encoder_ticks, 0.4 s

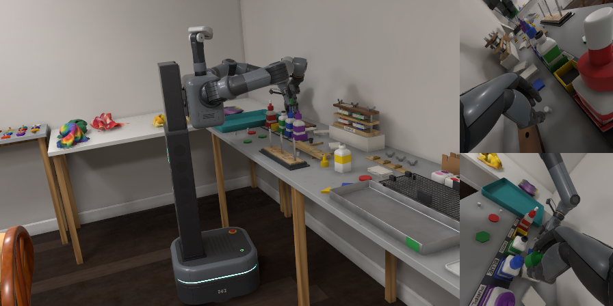R joints 94 52 -76 101 116 -55 -23, 545 43 209, 0 -1 -100, 7 100 -1, 28, tips 17 24 123, 26 69 124, 6 68 125, -14 43 56. L joints 82 71 -93 78 141 -59 -77, 606 285 57, 1 0 -100, -14 99 0, 21, tips 17 -28 123, 25 -65 125, 6 -66 125, -13 -41 67. Torso joints 586. Base. Camera -246 -2224 669, 17 94 -29, 97 -21 -10
3118,2638,1181,3192,3369,1426,1792,28,17,24,123,26,69,124,6,68,125,-14,43,56,2977,2854,993,2940,3650,1380,1173,21,17,-28,123,25,-65,125,6,-66,125,-13,-41,67,586,0,0,2048

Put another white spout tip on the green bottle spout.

3092,2379,1260,2910,3462,1205,1389,13,18,40,119,26,62,122,6,59,122,-13,42,56,2977,2854,994,2940,3650,1379,1174,21,16,-28,124,25,-66,125,6,-66,125,-13,-41,67,585,0,0,2048
